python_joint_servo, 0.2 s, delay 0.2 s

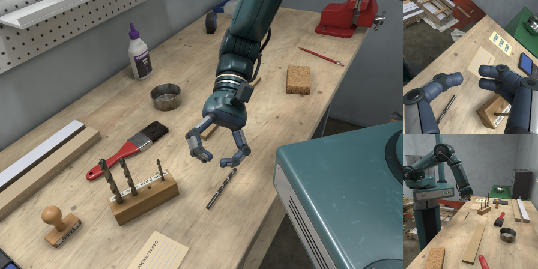R joints 36 -84 53 106 68 70 -99, 211 258 134, -79 43 -45, 20 86 47, 17, tips 0 -16 108, 10 15 109, -10 15 109. Torso joints 801. Camera -100 314 494, 73 -10 -68, -20 -98 -8
arm.servo_j([0.622, -1.465, 0.920, 1.844, 1.185, 1.222, -1.733])
arm.gripper.move(0.017)
arm.move_thumb(0.000, -0.016, 0.108)
arm.move_index(0.010, 0.015, 0.109)
arm.move_middle(-0.010, 0.015, 0.109)
torso.move(0.801)

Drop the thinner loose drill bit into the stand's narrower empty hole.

arm.servo_j([0.619, -1.452, 0.866, 1.783, 0.775, 1.177, -1.892])
arm.move_middle(-0.010, 0.016, 0.109)
